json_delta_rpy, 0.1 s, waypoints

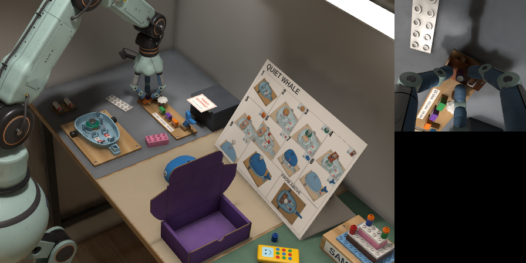R 477 145 42, -1 0 -100, 100 1 -1, 25, tips 0 -20 147, 18 11 147, -17 10 147. Base. Camera -413 -1255 1204, 49 62 -62, 81 -58 6

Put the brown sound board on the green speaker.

{"arm": {"position": {"x": 0.0, "y": 0.0, "z": -3.0}, "grip": 0.16, "thumb": {"thumb_x": 0.0, "thumb_y": 2.5, "thumb_z": 0.0}, "index": {"index_x": -2.2, "index_y": -1.5, "index_z": -0.1}, "middle": {"middle_x": 2.0, "middle_y": -1.6, "middle_z": 0.0}}, "base": {"forward": 0.6, "left": 0.1, "turn_left": 0.0}}
